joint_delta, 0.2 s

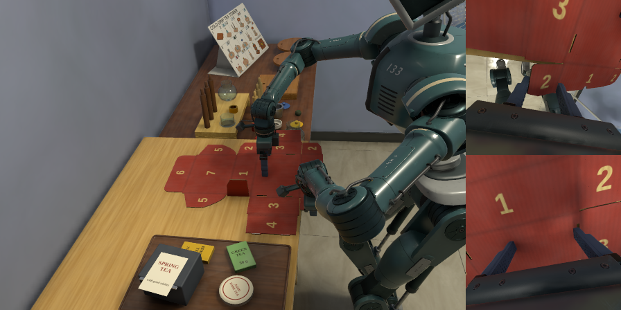R joints 72 37 -95 97 73 -76 68, 447 -148 15, 1 0 -100, -8 -100 0, 109. L joints 77 46 -112 122 74 -44 72, 309 74 22, -6 -45 -89, -8 -89 45, 51. Torso joints 405. Base. Camera 404 1023 878, 11 -81 -57, -99 -6 -10

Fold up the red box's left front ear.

R491499496494494514497501 L523499525524525484514485
